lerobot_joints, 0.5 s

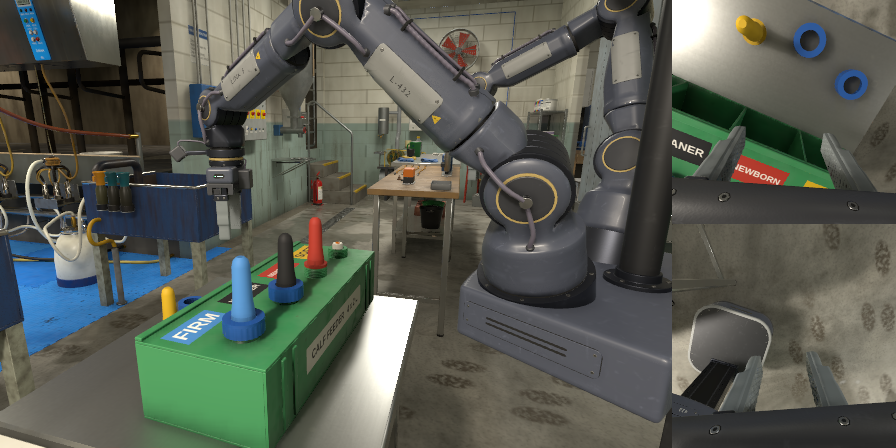R joints 1 16 9 105 -25 64 -4, 422 -219 256, 1 0 -100, 41 -91 0, 42. L joints 29 36 12 73 -29 67 44, 520 428 189, 0 0 -100, 79 -61 0, 73. Torso joints 581. Base. Camera -215 736 382, 77 -59 -23, -61 -79 0
{"right_j1.pos": 1.5, "right_j2.pos": 16.2, "right_j3.pos": 9.4, "right_j4.pos": 105.0, "right_j5.pos": -25.2, "right_j6.pos": 63.7, "right_j7.pos": -4.1, "right_grip.pos": 38, "left_j1.pos": 28.7, "left_j2.pos": 36.1, "left_j3.pos": 12.4, "left_j4.pos": 73.5, "left_j5.pos": -28.5, "left_j6.pos": 67.1, "left_j7.pos": 43.7, "left_grip.pos": 66, "t1.pos": 581.3, "forward.pos": 0.0, "left.pos": 0.0, "turn_left.pos": 0.0}

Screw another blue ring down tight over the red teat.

{"right_j1.pos": 1.5, "right_j2.pos": 16.2, "right_j3.pos": 9.4, "right_j4.pos": 105.1, "right_j5.pos": -25.2, "right_j6.pos": 63.7, "right_j7.pos": -4.1, "right_grip.pos": 38, "left_j1.pos": 27.1, "left_j2.pos": 58.0, "left_j3.pos": 7.0, "left_j4.pos": 39.4, "left_j5.pos": -24.9, "left_j6.pos": 75.3, "left_j7.pos": 62.0, "left_grip.pos": 66, "t1.pos": 581.4, "forward.pos": 0.1, "left.pos": -0.1, "turn_left.pos": 0.0}
